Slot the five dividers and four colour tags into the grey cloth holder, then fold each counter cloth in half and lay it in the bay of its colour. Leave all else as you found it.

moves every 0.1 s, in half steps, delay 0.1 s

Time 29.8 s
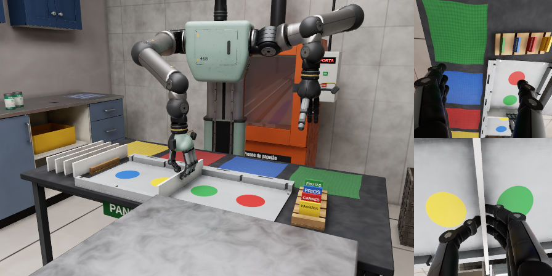C515 R480602521506600497590494458001t500490644i523509646m500509646r477509646e438501580 L588558527499600500456500410126t500576645i523426647m500426647r477426647e635466579

hold
hold
R498502504t500516492i500490496m500491496r500491496
R498498504t500501500i500499500m500499500r500499500
Rt500499500i500501500m500501500r500501500
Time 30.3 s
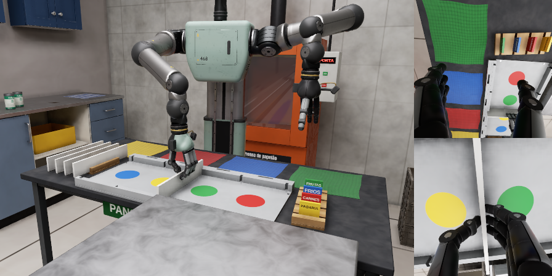C515 R480602521506600497590494458001t500490644i523509646m500509646r477509646e438501580 L588558527499600500456500410126t500576645i523426647m500426647r477426647e635466579

hold
Rt500500499i500501499
Ri500501500m500501500r500501500
Rt500496500i500505500m500505500r500505500
Rt500493500i500506500m500507500r500508500
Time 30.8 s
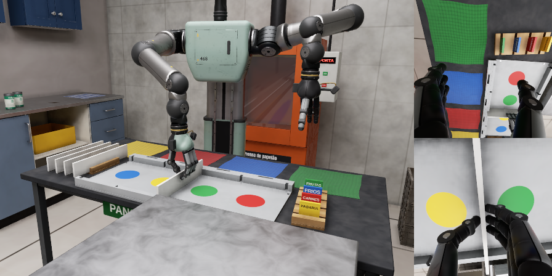C515 R480602521506600498590494458006t500487644i523512646m500512647r477512647e438501580 L588558527499600500456500410126t500576645i523426647m500426647r477426647e635466579

Rt500493501r500506500
Rt500496501m500503500r500503500
R498492504
R498482504
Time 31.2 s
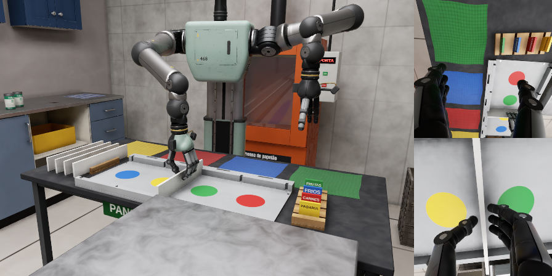C515 R480602521506600498590494458019t500481645i523517646m500518647r477518646e438501580 L588558527499600500456500410126t500576645i523426647m500426647r477426647e635466579

R497470501
R497460501
R491450509
R476442517
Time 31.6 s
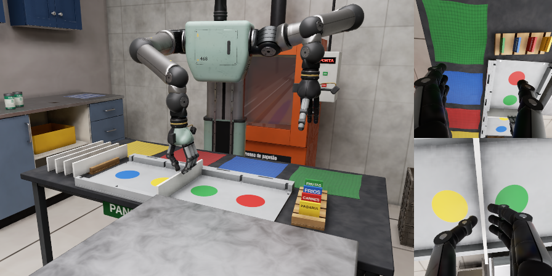C515 R479595521505600497590494458019t500481645i523518646m500518647r477518646e436498580 L588558527499600500456500410126t500576645i523426647m500426647r477426647e635466579

R454452527e447466514
R435474538
R425492546501500498500
R422498547
